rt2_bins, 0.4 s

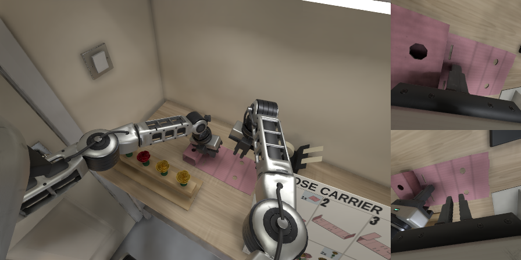R 616 -133 112, -3 9 -99, -3 -100 -9, 14. L 625 -34 18, 19 -31 -93, -3 -95 31, 0. Camera 227 -150 655, 57 29 -77, 47 -88 2

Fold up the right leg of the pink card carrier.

0 126 143 114 125 126 128 148 127 152 125 127 137 125 254
